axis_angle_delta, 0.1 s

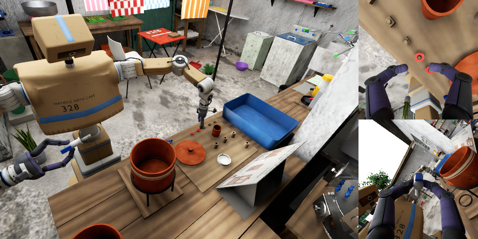R 430 -135 386, 0 98 17, 50 15 -86, 14, tips 0 -15 145, 0 15 146. L 348 607 66, 0 0 -100, 82 -57 0, 40, tips 0 29 130, 0 -28 131. Base. Camera 970 -132 907, -57 50 -65, 60 79 9

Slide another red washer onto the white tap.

right position: 0.0 -0.2 0.0; rotation: 0.62 0.63 0.47 0.2; gripper: 0.0; thumb: 0.0 2.5 -1.4; index: 0.0 -3.8 -2.4
left position: 0.0 0.0 0.0; gripper: 4.1; thumb: 0.0 0.0 0.0; index: 0.0 -0.1 0.0
